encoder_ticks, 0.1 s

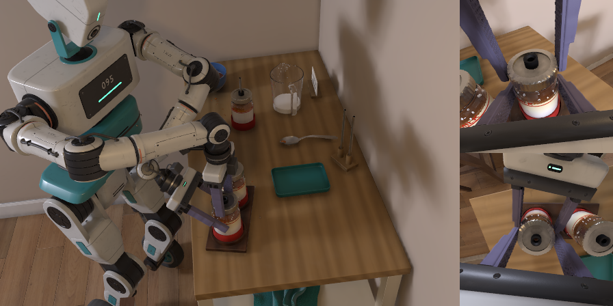R joints 103 14 -106 75 -75 81 44, 523 -57 144, 0 0 -100, -23 97 0, 71. L joints 89 -12 -121 91 36 -92 128, 531 -55 85, 85 16 -50, 18 -98 0, 78. Torso joints 358. Base. Camera 1051 -820 1163, -40 62 -67, 87 48 -8
3216,2211,841,2904,1198,2967,2553,71,3065,1912,672,3078,2461,1001,3501,78,358,0,0,2048

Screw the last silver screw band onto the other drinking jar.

3223,2206,825,2901,1209,2956,2817,61,3064,1911,670,3078,2460,997,3505,68,358,0,0,2048
